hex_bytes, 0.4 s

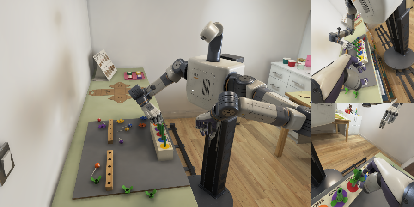R 29 645 1162, 31 94 16, 59 -6 -81, 3, tips 15 31 124, 16 54 125, 7 44 67, -10 41 60, -21 40 54. L 232 530 851, -2 100 0, 41 1 -91, 23, tips 15 -28 125, 24 -66 125, 6 -66 125, -10 -40 66, -21 -39 59. Base. Camera 806, 0 41 91, 100 -1 0

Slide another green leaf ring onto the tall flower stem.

7287DDA58800800800FFF800800800800800800800800800800800800800800800800800800800800800C1F800800800800800800800800800800800800800800800800800800
